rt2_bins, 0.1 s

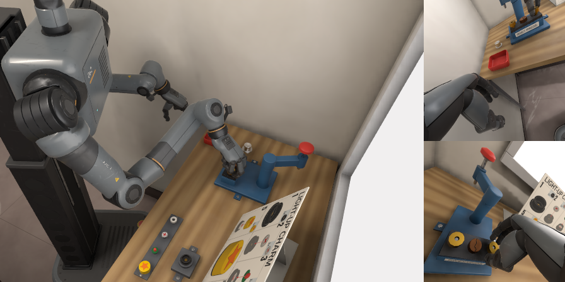R 519 -40 79, 0 0 -100, 68 -73 0, 30, tips 17 24 123, 26 70 125, 6 71 124, -13 40 66. L 314 236 44, -10 -1 -99, -99 -5 10, 40, tips 17 -18 123, 26 -75 124, 6 -75 125, -13 -40 67. Base. Camera 386 -759 932, 6 70 -71, 100 -2 6

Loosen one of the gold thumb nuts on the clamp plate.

0 128 128 128 128 128 128 194 128 128 128 128 126 128 128 127 128 128 128 128 128 128 128 128 128 128 147 128 128 128 128 128 128 128 128 128 128 128 128 128 128 128
